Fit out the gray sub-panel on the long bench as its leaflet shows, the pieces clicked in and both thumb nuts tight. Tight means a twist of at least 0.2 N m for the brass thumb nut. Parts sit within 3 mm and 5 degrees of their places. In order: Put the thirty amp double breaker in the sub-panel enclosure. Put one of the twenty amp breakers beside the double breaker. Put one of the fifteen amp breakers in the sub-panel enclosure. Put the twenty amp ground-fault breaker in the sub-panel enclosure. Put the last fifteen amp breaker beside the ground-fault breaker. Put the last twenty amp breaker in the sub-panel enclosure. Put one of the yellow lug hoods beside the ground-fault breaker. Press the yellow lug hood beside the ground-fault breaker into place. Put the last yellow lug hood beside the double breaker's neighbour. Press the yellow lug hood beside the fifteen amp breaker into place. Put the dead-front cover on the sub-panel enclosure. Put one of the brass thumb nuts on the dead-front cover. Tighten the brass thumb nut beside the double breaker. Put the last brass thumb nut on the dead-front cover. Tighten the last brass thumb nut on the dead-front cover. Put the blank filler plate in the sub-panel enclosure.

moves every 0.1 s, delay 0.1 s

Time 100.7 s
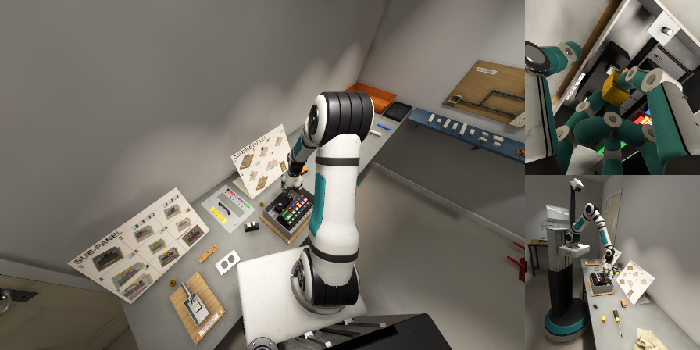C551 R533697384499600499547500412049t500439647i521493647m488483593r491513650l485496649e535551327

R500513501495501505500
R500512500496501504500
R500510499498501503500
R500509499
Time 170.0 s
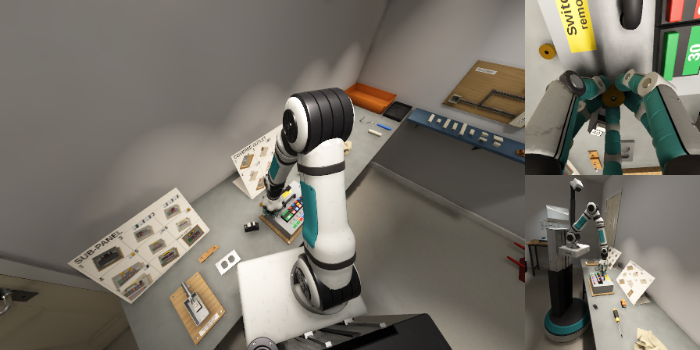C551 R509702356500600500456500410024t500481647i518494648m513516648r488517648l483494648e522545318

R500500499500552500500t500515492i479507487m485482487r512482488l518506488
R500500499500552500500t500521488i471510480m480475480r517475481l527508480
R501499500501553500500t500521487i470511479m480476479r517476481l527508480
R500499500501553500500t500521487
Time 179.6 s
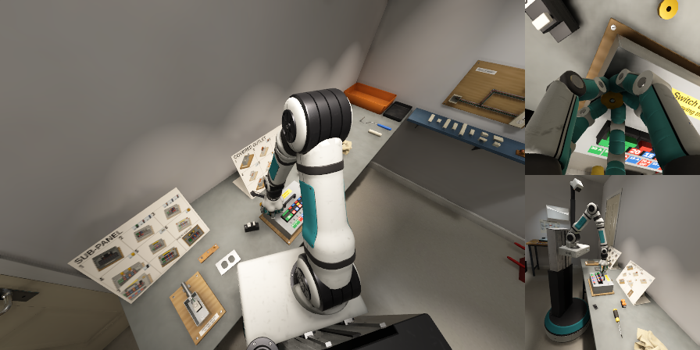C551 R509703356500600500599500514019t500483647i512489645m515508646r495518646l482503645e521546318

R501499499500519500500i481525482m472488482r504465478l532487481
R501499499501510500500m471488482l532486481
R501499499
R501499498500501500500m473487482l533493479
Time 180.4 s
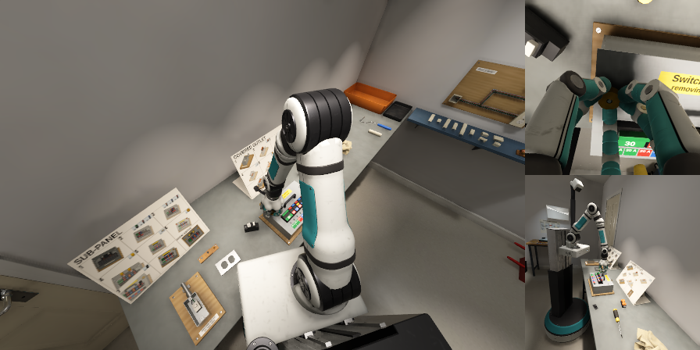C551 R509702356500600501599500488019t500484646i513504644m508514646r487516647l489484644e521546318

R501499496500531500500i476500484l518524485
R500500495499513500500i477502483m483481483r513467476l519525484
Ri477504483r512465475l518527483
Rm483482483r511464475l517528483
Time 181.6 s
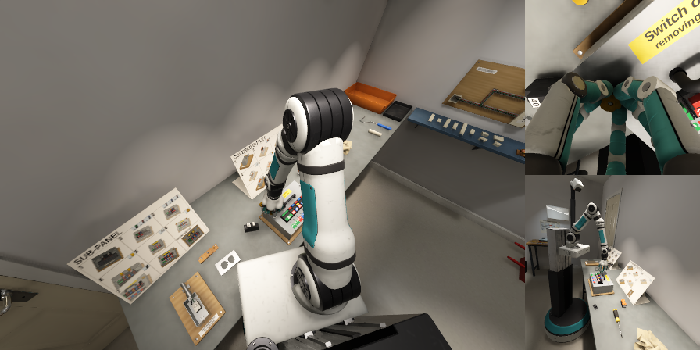C551 R509702357500600501568501427017t500487645i512500644m511509645r495521647l483491646e521546318

R499500493500502500500
R499500493499512500500t501513492i480513483m479485484r503459475l521525481
R499500494499522500500t501513492
R499500494499518499500t501512493i481514482l522524481
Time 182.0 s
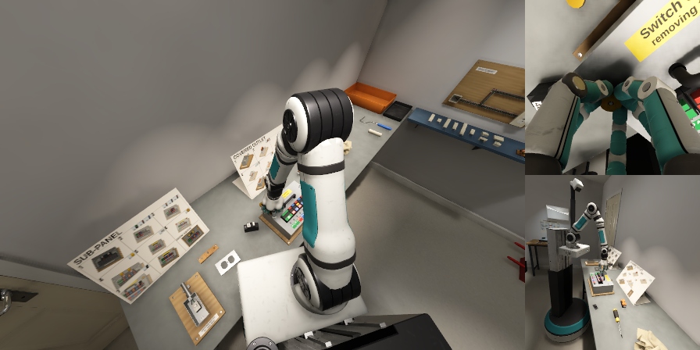C551 R509702357499600501555501417016t500488645i512500644m512508645r498522647l482493646e521546318

Rt502511493i481515482m478487484l524522481
Rt502511493i481516481l525520480
Rt502511493m477488484
Rt501509495i483511485m482488487r505465479l522514485
R498500493499499500500t501503498i494505495m493496496r501486494l509506495
R498500493499498500500t500499500i501500500m500501500r499500500l500501500
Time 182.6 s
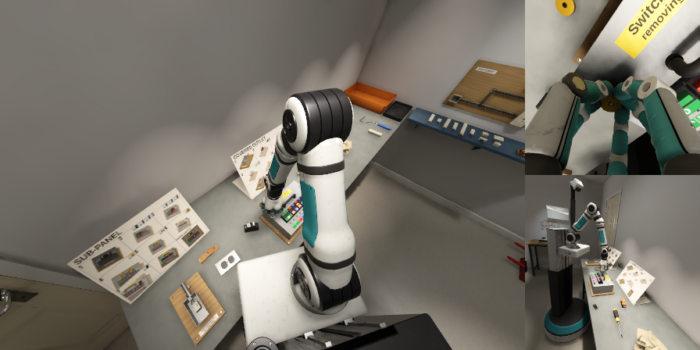C551 R509702357500600501550501414017t500487645i513499644m513507645r500522646l482493646e521546318

R499500494499496500500r498501500l499501500
R500500495499496499500m498502499l498501500
R500500496500496499500t500500499i499501499m498502499r498500500l498501500
R500500496500493500500t500499499i500501499m498503499r497501500l497500500
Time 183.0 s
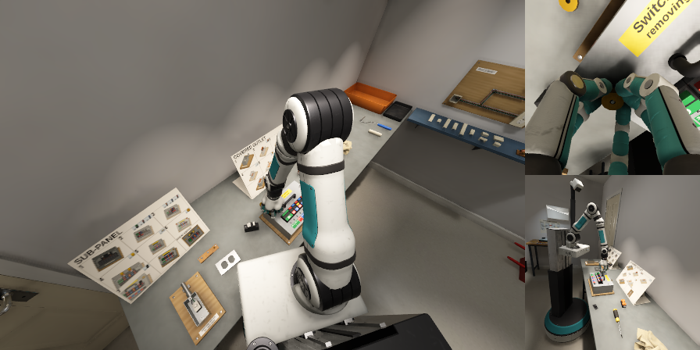C551 R509702357500600501554500416022t500485645i516498645m516509646r499524646l481493646e521546318

R501500497499479500500t500493500i506498499m500507500r493503500l494499500
R502500498499463500500t500487500i511495500m502512500r488502500l491497500
R501500499500453500500t500485501i513493501m503514501r488501501
R501499499500451500500t500492501i508495502m502508501r491499501l496498500
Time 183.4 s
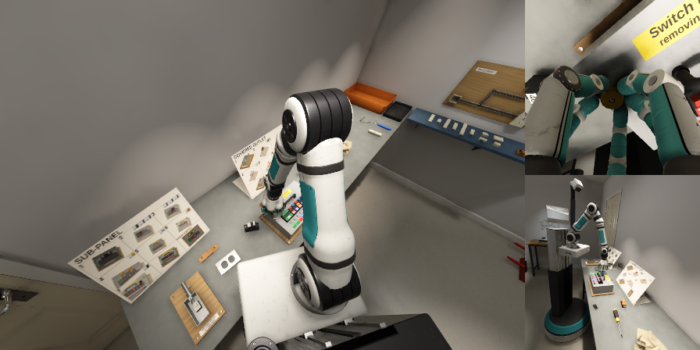C551 R509702356500600500581500442035t500475645i523495645m517518645r490525646l474492646e521546318

R501499499500452500500t500498501m500503501l499500500
R501499500500453500500i500499501
R501499500500452500500
R501499499500454500500t500501500r499500500
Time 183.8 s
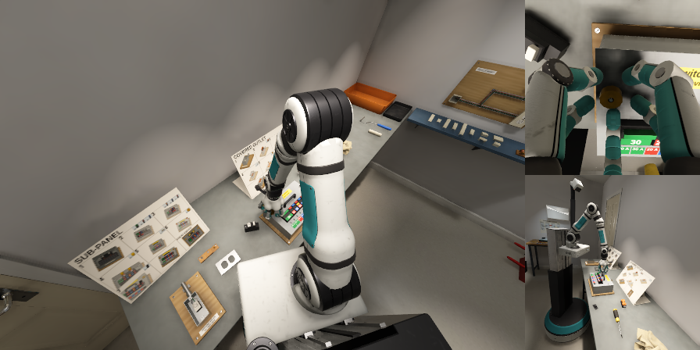C551 R509702357500600501600500509043t500470646i528491646m518524647r484524647l472491646e521546318

R501500499500470500500
hold
R501499499500498500500
hold
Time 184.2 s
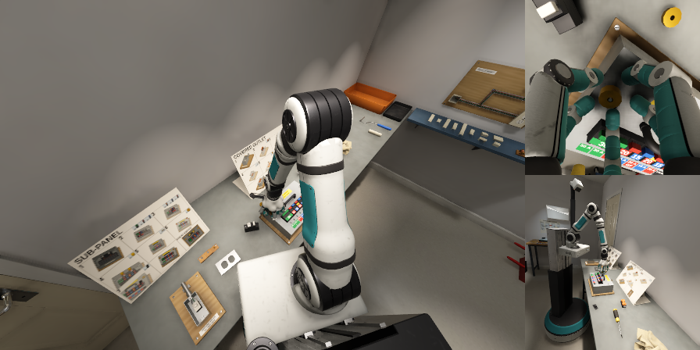C551 R509703356500600500590500544043t500471646i528491647m517524647r483524647l472491646e521546318

Rt500501500i499501500m499499500r501498500l501500500
R502499500500502500500t500504500i495502500m497496500r503495500l504501500
R501500500500504500500t500507500i492503500m495493500r505493500l507502500
R501500499500504500500t500510500i490503500m494492500r506491500l510503500
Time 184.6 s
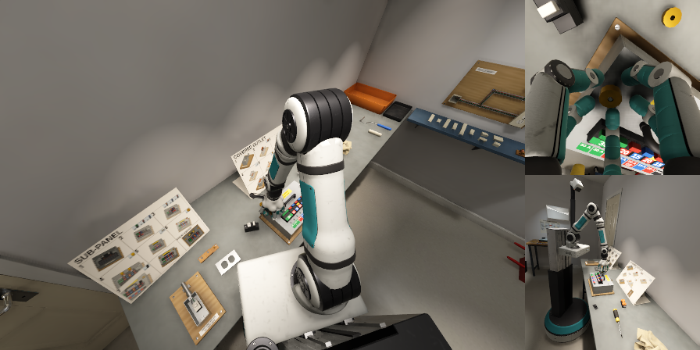C551 R509702357500600500591500542037t500473646i526492647m516522647r485521647l474492646e521546318

R501499499500506500500t500511500i489503500m493491500r507491500l511503500
R501499499500522500500t500505500i495502500m497495500r504495500l510503500
R501499500500539501500t500499499i494502499m496495499r500499499l499500499
R501500500501532501500t500509495i490504494m493492494r506488493l511502493
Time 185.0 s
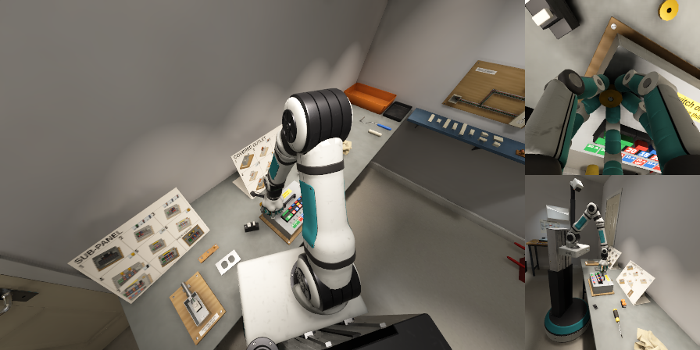C551 R509702356501600500598499520022t500480648i517494648m511514648r491517648l480495648e521546318

R501500500501514500500t500517491i480507487m486484487r511478485l523504486
R501499499500503500500t500523487i474510480m482479480r516471477l533506478
Rr514471478
R501499499l532505479
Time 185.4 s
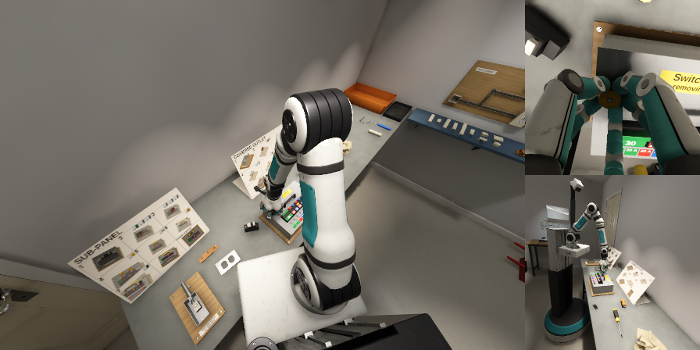C551 R509703356500600500600500499018t500482646i514494646m510511646r493516647l480496647e522546318

R501499499500503500500i476510482m481482482r512470479l532504479
R501499499500520500500t500521488
R500499499500539500500
R500498499501534500500i477512482m480483482r509469479l533501479
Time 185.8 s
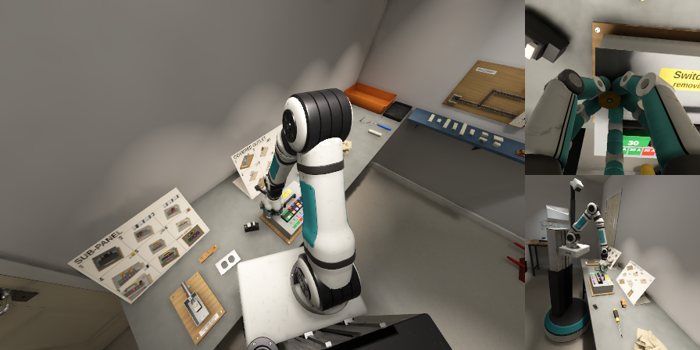C551 R509703356500600500598500480018t500482646i513492646m512510645r495517646l480498646e521546319

R500498499501516500500t500521487i478515482m478485482r505467479l534495479
R500498498i479516483m477488484r503466479l535491479
Ri480517483m476489484l536490479
R499498499500502500500m476490485r502466479l536489479
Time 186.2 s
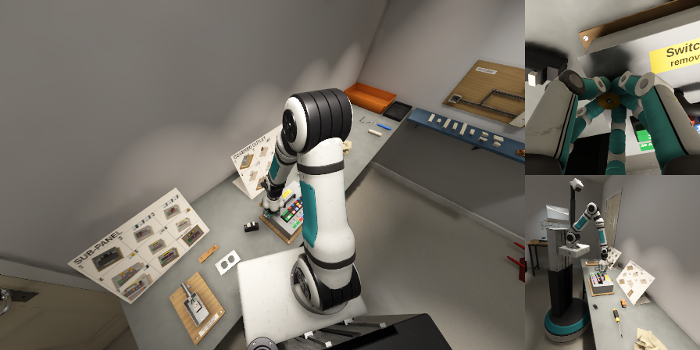C551 R509703356500600501591500459017t500483646i513494645m512507645r497517646l479501646e521546318

R499498499500518500500i480515484m476490485r502465479l536488479
R499498499500539500500m476490485r502465479l536488478
R499499499500536500500t501522486r501465478l535496478
R499499498500518500500t501520487i481512485m477488484r501463477l530513478
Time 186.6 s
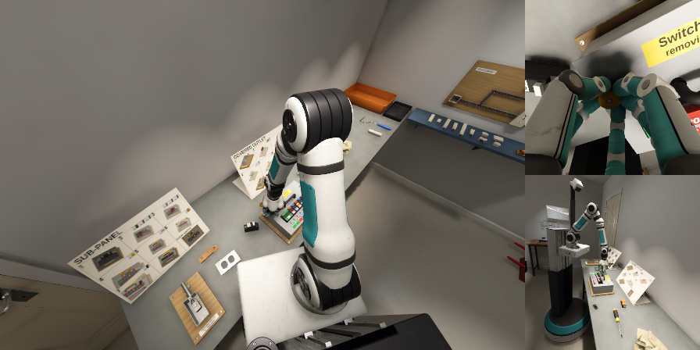C551 R509703357500600500572500431016t500484646i512497644m509510645r496518647l491483643e521546318

Rt500518489i478505484m485481482r513471479l517524486
Rt500517489i480503485
Rt500515490i482503487m488483485r514474481l518518486
R496498494500498500500t500505497i492502495m493493495r502491496l508507495
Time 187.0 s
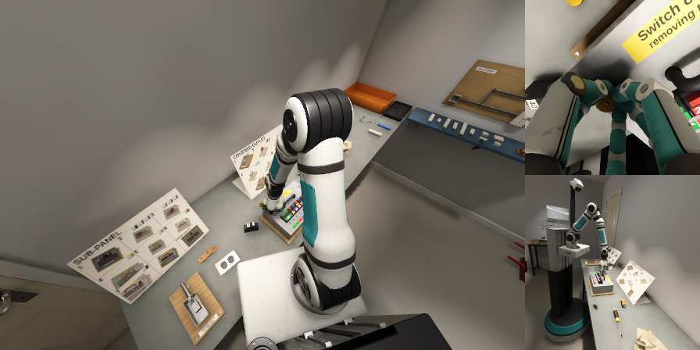C551 R510703357500600500566500425010t500488644i508499642m507508644r502516644l492485643e521546318

R496498494500496500500t500498501i500501500m499501500r494503503l500498500
R496499494500495500500i501501500r494503503
R497499495500495500500t500498500i500501499m498500499r492501502l499499500
R498500496499495500500m498499498l500500499
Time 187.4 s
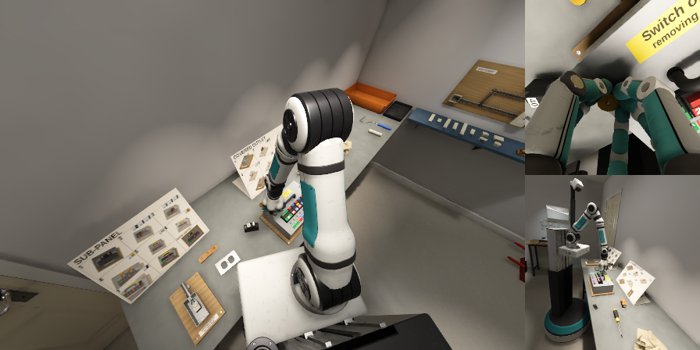C551 R509702357500600501569501427019t500484646i513499645m510512646r500521646l490482644e521546318

R498500496499495500500t500499499i498500498m497499498r495501500l499500499
R499500497500481500500t500495500i503497499m500503498r493503500l495501500
R499500497500462500500t500490501i510493500m503509499r490505499l490500501
R499500497500450500500t500490501i514491500m506512499r489503499l487505502
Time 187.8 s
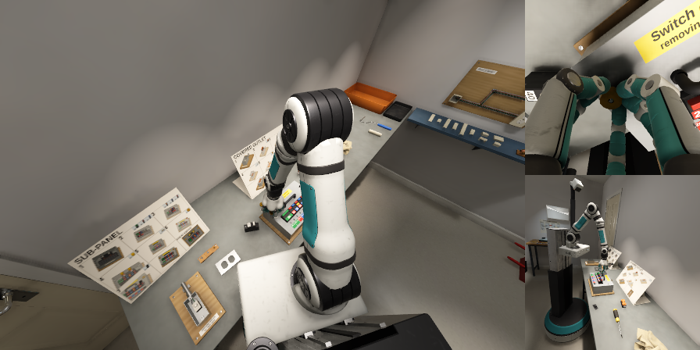C551 R509702356500600501582500443026t500480645i517499644m512515645r492523647l485482644e521546318

R500500498500447500500i512492502m506510501r493501500l490507503
R501499499500447500500i506497502m503504502l494507502
R501499500500447500500i501499502l497505501
R501499500500447500500t500499500m500499501
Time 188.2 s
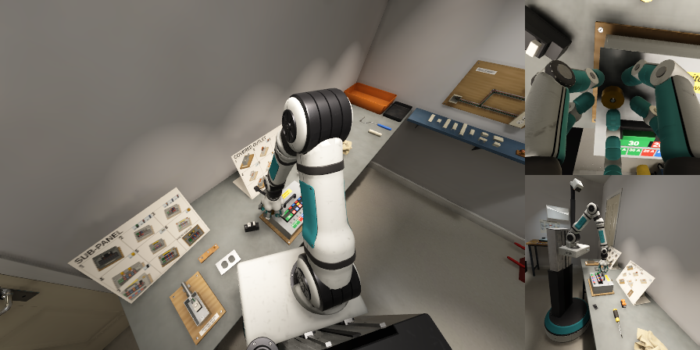C551 R509702356500600501599500517043t500472646i529490646m517525646r483524647l474489647e521546318

R501499499500448500500
R502499499500448500500
R502499499500447499500
R501500499500447499500r500499500
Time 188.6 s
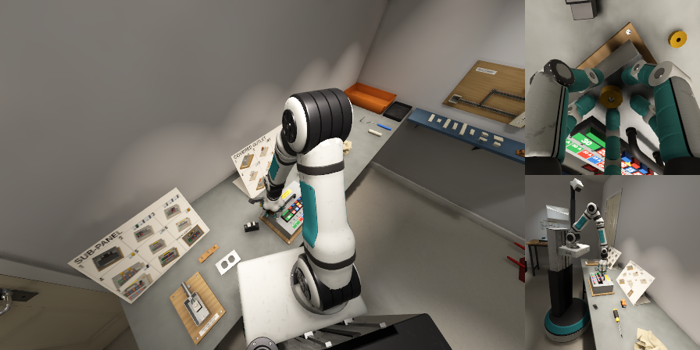C551 R509702356500600501558500581043t500471646i528491647m517524647r483524647l473491647e521546318

R500500499500447500500
R501499499500448500500
R502499499500448500500
R501499499500447500500
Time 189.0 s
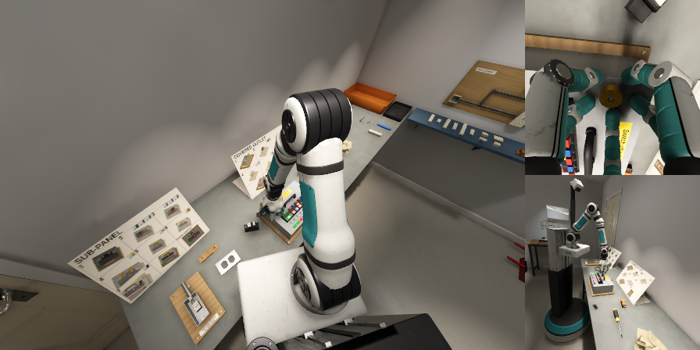C551 R509702356500600501484499599042t500471646i528491647m517524647r483524647l473491647e521546318

R501499500500447500500
R501499500500447500500
R501499499500448499500
R501499499500448499500
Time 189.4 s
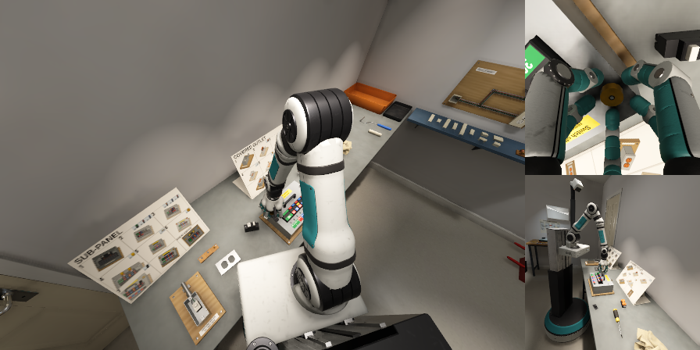C551 R509702356500600501419500559042t500471646i528491647m517524647r483524647l473491647e521546318

R501499499500447500500
R502499499500447500500
R502499499500448500500
R501500499500448500500
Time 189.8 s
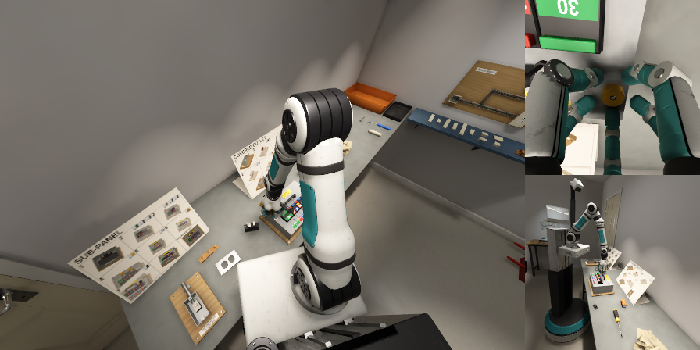C551 R509702356500600501401500485042t500471646i528491647m517524647r483524647l473491647e521546318

R501500499500447500500
R501499499500447500500
R501499499500447500500
R501499499500448500500
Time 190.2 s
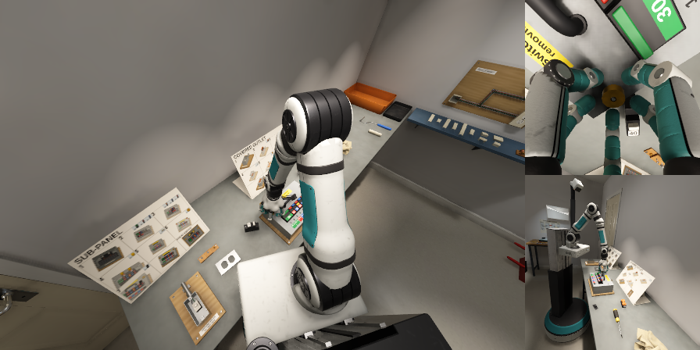C551 R509702356500600500440500420042t500471646i528491647m517524647r483524647l473491647e521546318

R501499499500448500500
R501499500500452500500
R501499500500471500500
R501499499501490500500
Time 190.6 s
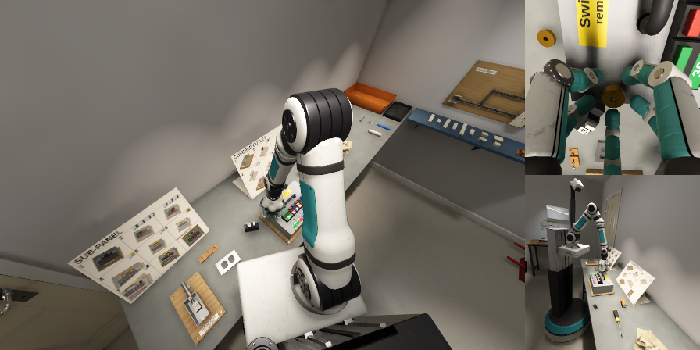C551 R509702356500600500507500400042t500471646i528491647m517524647r483524647l473491647e521546318

hold
R501499499500500500500
hold
hold
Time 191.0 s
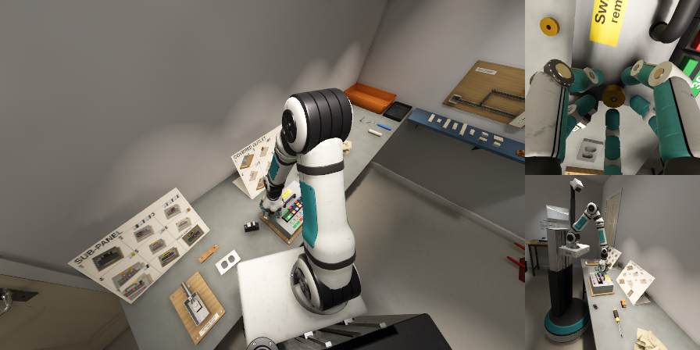C551 R509702356500600500510500401042t500471646i528491647m517524647r483524647l473491647e521546318

R502500499500502500500t500501500i498501500m499498500r501498500l502501500
R502499499500504500500t500505500i495502500m497495500r503495500l505502500
R501499499500504500500t500508500i491503500m495493500r505493500l509503500
R501499499500507500500t500510500i490503500m493491500r506491500l511504500
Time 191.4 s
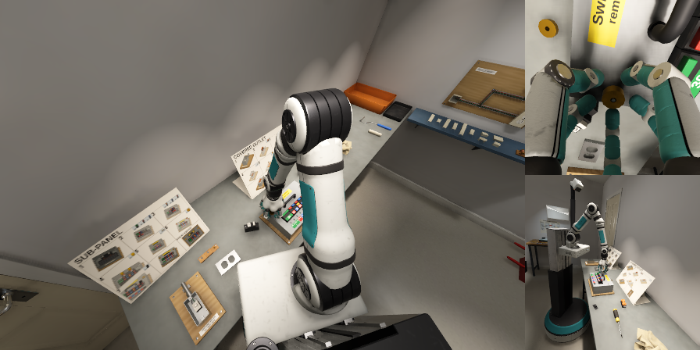C551 R509702356500600500507500400036t500474646i525492647m516521647r485521647l476492647e521546318

R501499499500524500500t500511501i489504500m493491500r507491500l510503500
R501499499500540501500t500504500i494502499m496495499r504495499l506502499
R501500500501530501500t500503498i494502497m495495497r504495497l507502497
R501500500501512500500t500511493i484507489m486486489r509484489l518503489
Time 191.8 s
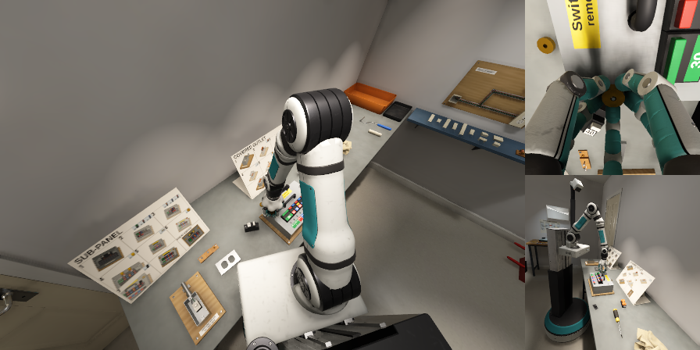C551 R509702356500600500467500406022t500482647i517492648m513515648r490517648l482496648e521546318

Rt500518489i476512482m480479481r513476482l528505481
Rt500520487i473513479m478476477r515473478l531506477
R501499500500504500500i474514480m479477478r514473479l530507478
R501499500500522500500m479477479
